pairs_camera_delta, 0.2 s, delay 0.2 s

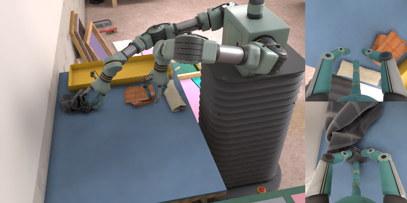R -300 10 1526, -49 77 41, 85 31 43, 28, tips 0 -21 146, 20 11 146, -19 11 146. L 11 -21 1418, -15 80 59, -93 -31 18, 33, tips 0 24 147, 21 -13 147, -21 -12 146. Base. Camera 961, -5 -78 -62

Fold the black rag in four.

R: position x=+3 y=+3 z=+1 grip=-14 thumb thumb_x=+0 thumb_y=+8 thumb_z=+0 index index_x=-6 index_y=-3 index_z=+0 middle middle_x=+6 middle_y=-3 middle_z=+0 | L: position x=+0 y=+0 z=+0 grip=-1 thumb thumb_x=+0 thumb_y=+1 thumb_z=+0 index index_x=+0 index_y=+0 index_z=+0 middle middle_x=+0 middle_y=+0 middle_z=+0 | base forward=+0 left=+0 turn_left=+0.0
